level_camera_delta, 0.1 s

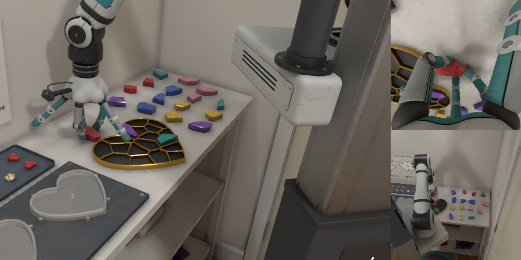R -213 515 874, 0 100 0, 11 0 99, 37, tips 0 -27 147, 113 -37 129, 16 21 148, -15 20 148, -113 -37 129. Base. Camera 535, 6 48 87, 99 -12 0

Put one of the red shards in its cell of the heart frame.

R500496500500500500484t500506497i494502505m496495497r503496497l506502505 B500500500
